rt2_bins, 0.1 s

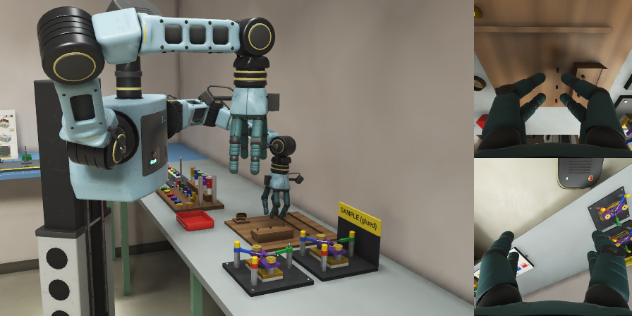R 389 -270 381, 0 0 -100, 0 100 0, 112, tips 19 -66 131, 19 66 131, -19 66 131, -19 -66 131. L 384 383 70, -10 -7 -99, 53 -85 0, 22, tips 18 19 131, 19 -19 131, -19 -19 131, -19 19 131. Base. Camera 509 -1156 566, -16 97 -20, 99 16 1

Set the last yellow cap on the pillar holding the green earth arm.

0 128 128 128 128 128 128 0 128 128 128 128 128 128 128 128 128 128 128 128 129 146 126 128 128 128 204 128 128 128 128 128 128 128 128 128 128 128 128 128 128 128
